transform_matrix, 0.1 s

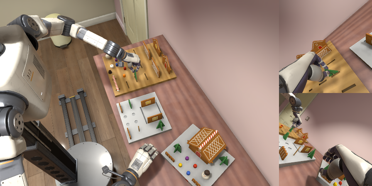R 490 -227 111, 46 49 -74, 52 53 67, 30, tips 15 24 124, 21 69 126, 4 69 125, -12 70 122, -27 72 109. L 510 285 103, 0 0 -100, -99 -16 0, 0, tips 15 -40 124, 16 -56 125, 7 -43 67, -10 -41 60, -22 -41 54. Base. Camera 463 -589 1070, 4 59 -81, 98 -16 -7
right matrix: -0.716 0.523 0.462 0.490 0.698 0.526 0.486 -0.227 0.011 0.671 -0.741 0.111; gripper: 0.030; thumb: 0.015 0.024 0.124; index: 0.021 0.069 0.126; middle: 0.004 0.069 0.125; ring: -0.012 0.070 0.122; little: -0.027 0.072 0.109
left matrix: 0.157 -0.988 -0.004 0.510 -0.988 -0.157 0.001 0.285 -0.002 0.004 -1.000 0.103; gripper: 0.000; thumb: 0.015 -0.040 0.124; index: 0.016 -0.056 0.125; middle: 0.007 -0.043 0.067; ring: -0.010 -0.041 0.060; little: -0.022 -0.041 0.054
base: 0.000 0.000 0.000

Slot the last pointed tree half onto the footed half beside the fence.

right matrix: -0.716 0.522 0.462 0.489 0.698 0.526 0.486 -0.227 0.011 0.671 -0.741 0.112; thumb: 0.015 0.024 0.125
left matrix: 0.157 -0.988 -0.003 0.510 -0.988 -0.157 0.001 0.284 -0.002 0.003 -1.000 0.114; thumb: 0.016 -0.046 0.123; index: 0.017 -0.051 0.123; middle: 0.006 -0.043 0.067; ring: -0.010 -0.041 0.059; little: -0.020 -0.041 0.055
